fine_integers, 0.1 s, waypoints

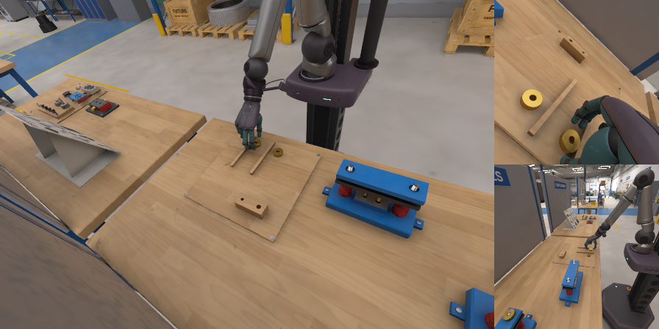R 434 -62 23, 0 0 -100, 99 16 0, 51, tips 15 14 124, 24 80 126, 6 80 126, -10 41 66, -21 39 60. Base. Camera 905 339 575, -48 -48 -73, -56 81 -17
43449,-6170,2290,-20331,-23932,-10,5052,1517,1436,12444,2363,7963,12552,610,8013,12575,-1021,4065,6567,-2121,3869,5970,0,0,0

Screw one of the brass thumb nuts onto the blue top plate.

43454,-6198,1556,-20347,-23939,-12,4406,1516,1636,12444,2363,7763,12552,612,7697,12475,-1021,3965,6567,-2121,3969,5970,-9,-9,0
